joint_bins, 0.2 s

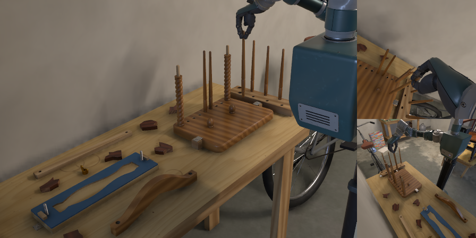R joints 75 69 -49 117 65 -88 46, 528 -283 1134, 10 -1 -99, 99 -10 10, 0, tips 16 39 123, 24 51 125, 6 55 125, -10 40 59, -20 38 54. Torso joints 697. Base. Camera -337 947 1558, 63 -63 -46, -72 -69 -5

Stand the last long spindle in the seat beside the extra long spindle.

135 99 122 125 114 112 143 0 128 128 128 128 128 128 128 128 128 128 128 128 128 128 128 128 128 128 128
